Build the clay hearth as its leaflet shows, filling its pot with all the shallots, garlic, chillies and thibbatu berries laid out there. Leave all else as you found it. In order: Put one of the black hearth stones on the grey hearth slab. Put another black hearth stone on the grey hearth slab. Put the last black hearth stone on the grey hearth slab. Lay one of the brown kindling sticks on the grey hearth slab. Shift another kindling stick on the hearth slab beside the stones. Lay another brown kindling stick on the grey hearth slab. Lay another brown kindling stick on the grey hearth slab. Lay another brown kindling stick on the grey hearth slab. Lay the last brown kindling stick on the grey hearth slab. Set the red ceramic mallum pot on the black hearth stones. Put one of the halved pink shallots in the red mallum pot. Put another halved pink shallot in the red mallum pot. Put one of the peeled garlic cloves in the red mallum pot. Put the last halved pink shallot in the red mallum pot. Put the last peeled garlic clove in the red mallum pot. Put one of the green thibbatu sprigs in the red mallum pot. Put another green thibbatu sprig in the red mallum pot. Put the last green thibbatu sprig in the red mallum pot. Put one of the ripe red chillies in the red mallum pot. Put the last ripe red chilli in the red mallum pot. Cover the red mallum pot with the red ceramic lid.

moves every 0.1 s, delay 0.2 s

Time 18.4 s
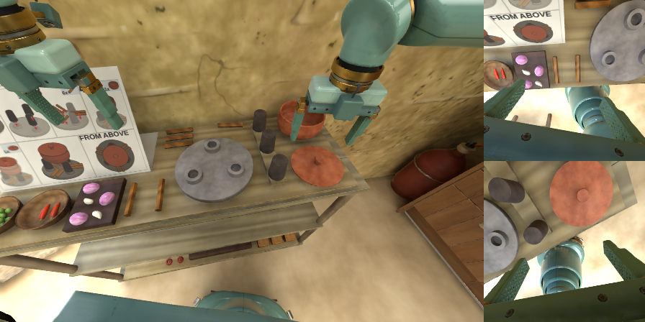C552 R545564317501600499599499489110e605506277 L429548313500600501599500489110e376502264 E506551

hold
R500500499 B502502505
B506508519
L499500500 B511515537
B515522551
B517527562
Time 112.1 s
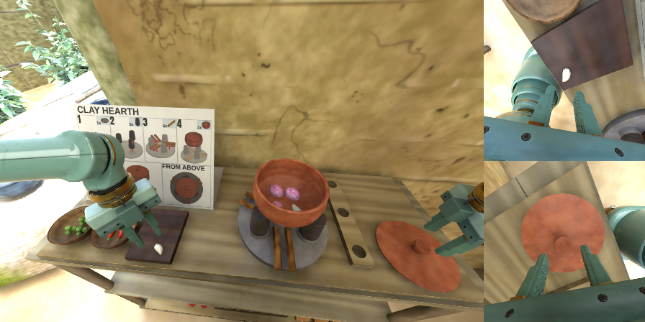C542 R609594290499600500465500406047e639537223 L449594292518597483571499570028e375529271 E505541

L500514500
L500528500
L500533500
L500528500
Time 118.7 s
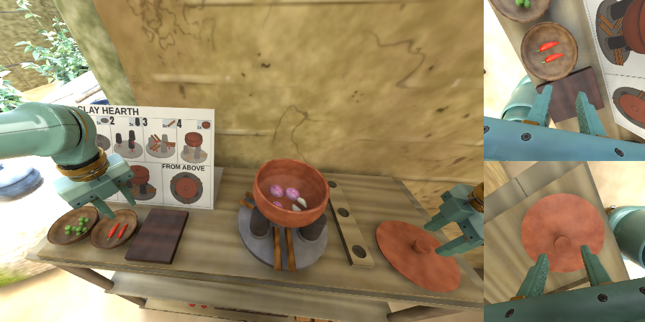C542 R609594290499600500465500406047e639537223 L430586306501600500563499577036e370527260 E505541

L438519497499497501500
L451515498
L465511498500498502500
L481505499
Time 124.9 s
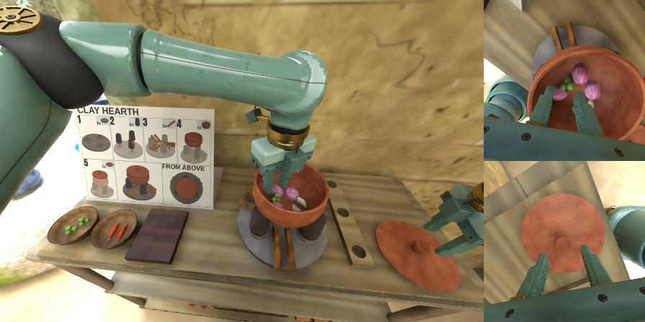C542 R609594290499600500465500406047e639537223 L520570311500600500591500542031e449508301 E505541

L444502500499505500500
L439512500499506500500
L437517499499506501500e440517495
L436518499500506501500e440522491
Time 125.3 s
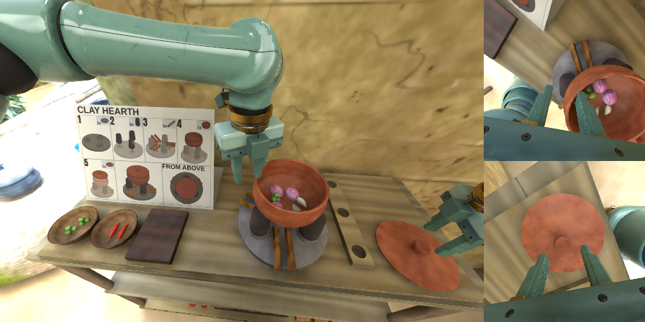C542 R609594290499600500465500406047e639537223 L502565311501600500593499536035e433504299 E505541

L436519499500506501500
L436519500499506501500
L436519499499506501500
L436518499499506501500
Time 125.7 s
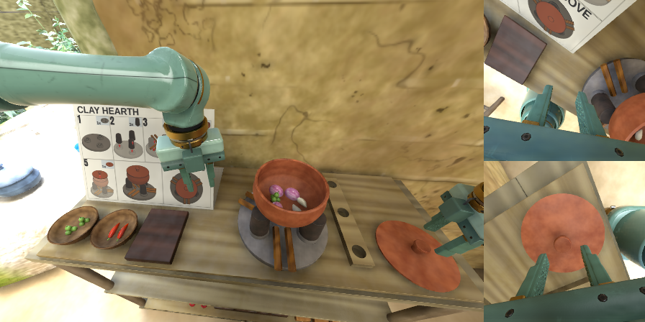C542 R609594290499600500465500406047e639537223 L476572311501600501596499528035e408512295 E505541

L437518499500506501500
L437519500500506501500
L437519499499506501500
L436519499499506501500
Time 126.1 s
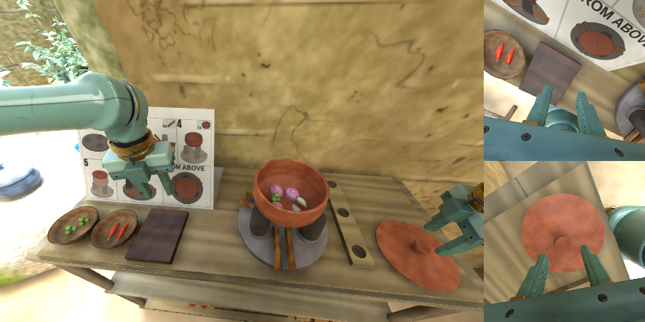C542 R609594290499600500465500406047e639537223 L450579312501600501598499520035e386522282 E505541

L437519499500506501500
L436519500500506501500
L436518500500506501500
L436519499500505501500
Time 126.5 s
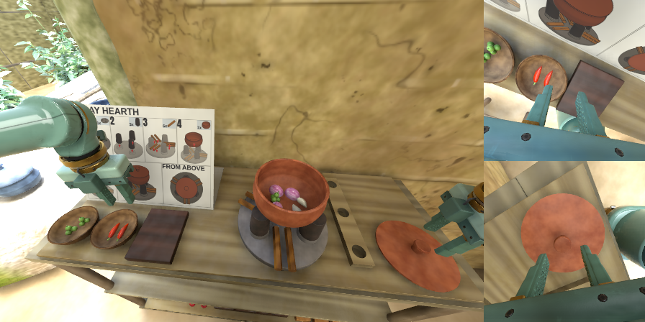C542 R609594290499600500465500406047e639537223 L424587312501600500599499511035e371531264 E505541

L440518499500505501500
L443516500500505501500
L454513500500505501500
L468509499
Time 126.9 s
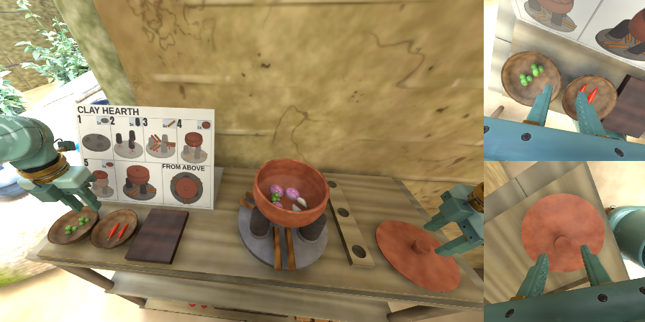C542 R609594290499600500465500406047e639537223 L401594312501600500600499504035e365537249 E505541

L483505499
hold
L499500500
hold
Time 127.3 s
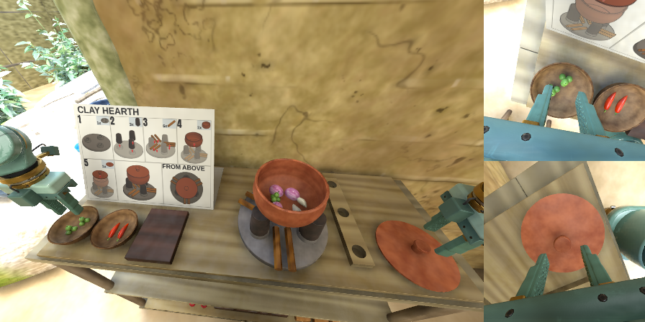C542 R609594290499600500465500406047e639537223 L386598312500600500600500500035e363538243 E505541

L500502500500501500500
L501514500500505500500
L501527500500509500500
L501532499500507500500
L500529499
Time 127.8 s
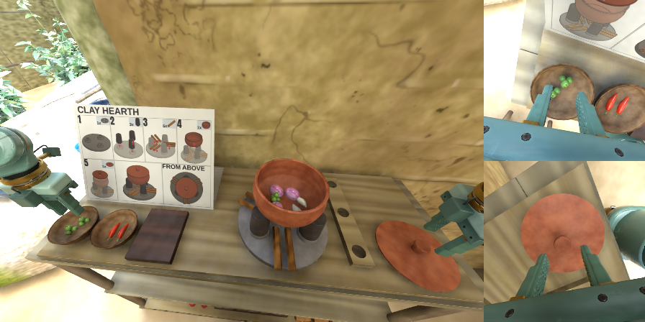C542 R609594290499600500465500406047e639537223 L386600312500600500600500497035e363539244 E505541

L500517499
hold
hold
hold
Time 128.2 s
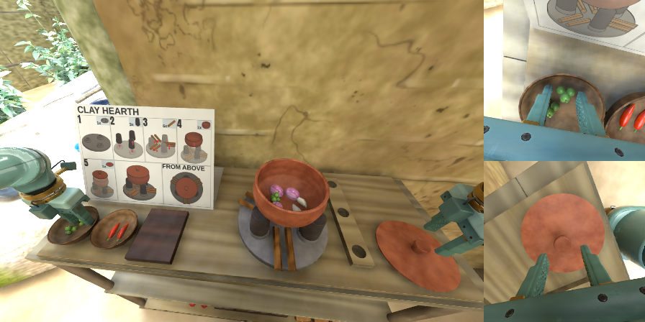C542 R609594290499600500465500406047e639537223 L387611312500600500600500491035e364540245 E505541

L500500500500500500482
hold
hold
hold
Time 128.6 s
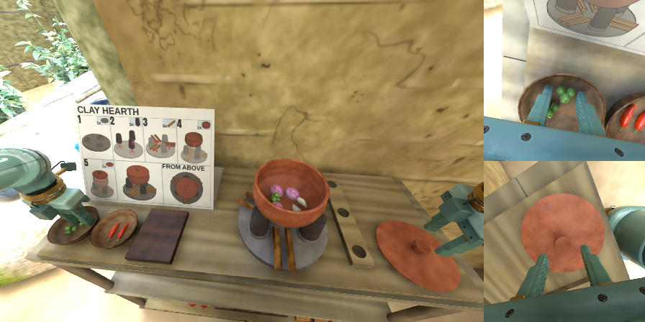C542 R609594290499600500465500406047e639537223 L387612312500600500600500491023e364540245 E505541

hold
L500499499500500500494
hold
L500499500
hold
L500498500
L501488500
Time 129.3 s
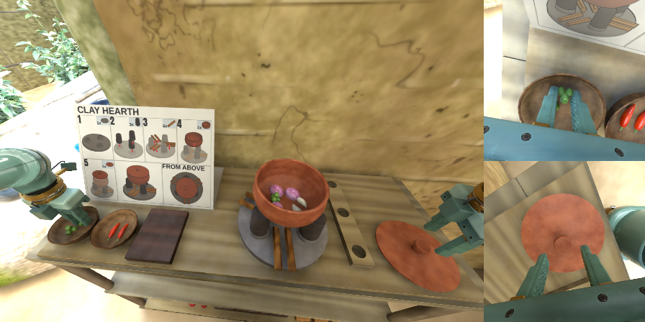C542 R609594290499600500465500406047e639537223 L387611312500600500600500491020e364540245 E505541

L503476500
L513466501500501500500
L527461502500503500500
L544466503500504500500
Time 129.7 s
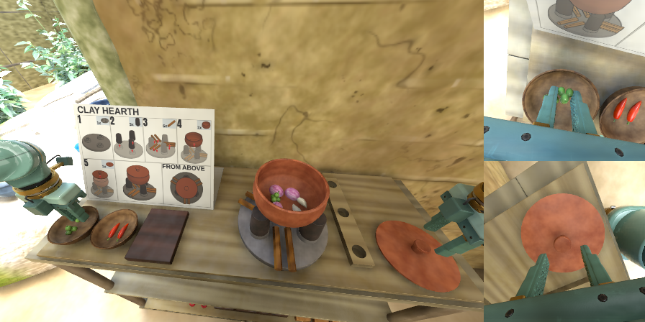C542 R609594290499600500465500406047e639537223 L387607312500600500600500491020e364539244 E505541

L558474504499504500500e508489532
L564480505499505500500
L565481505500505500500
L567482504500505499500
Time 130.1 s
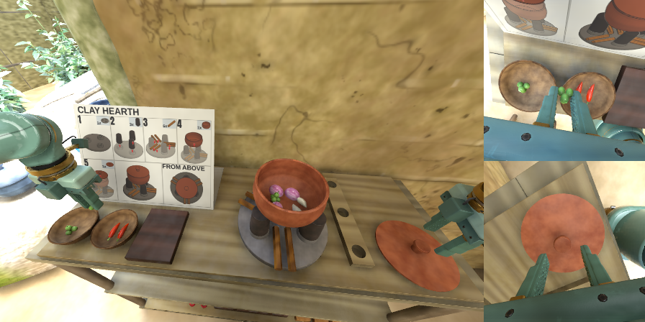C542 R609594290499600500465500406047e639537223 L407592314500600500599500486020e365537252 E505541

L566482505500505499500
L565482505500505499500e533478546
L565482505500505499500e537478544
L565481505500505499500
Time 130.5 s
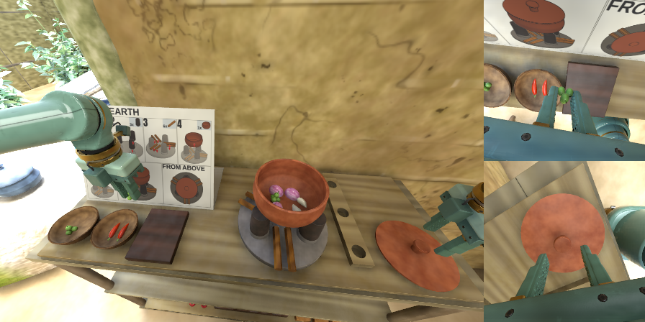C542 R609595290500600500465500406047e639537223 L434585316499600500598500478020e374531270 E505541

L566482505500505499500
L566481505500505500500
L566481505500505500500
L567482505501505499500
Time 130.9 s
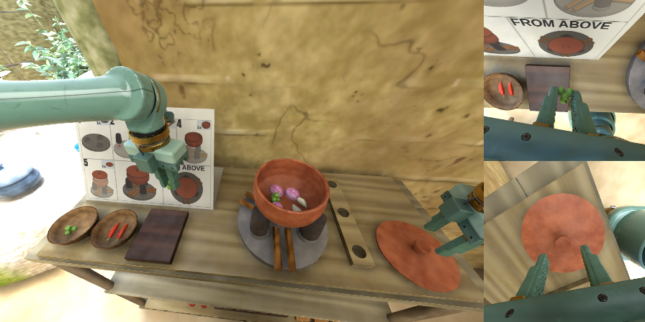C542 R609594290500600500465500406047e639537223 L458578317500600500596500472020e392521288 E505541

L567482505501505498500
L567482505501505499500
L566483505500505499500
L567487505500505499500
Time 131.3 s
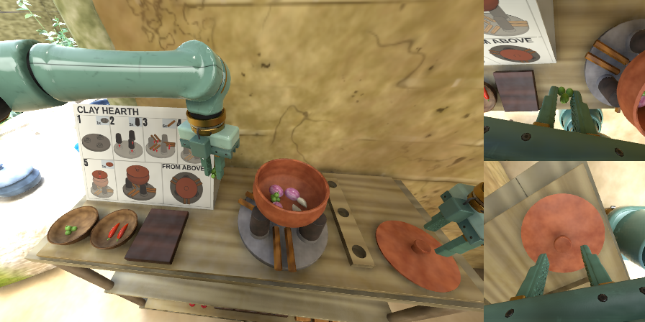C542 R609594290500600500465500406047e639537223 L489570319499600500594500465020e416514299 E505541

L567491505501505499500
L567498505501505499500
L563506505501505499500
L547522504
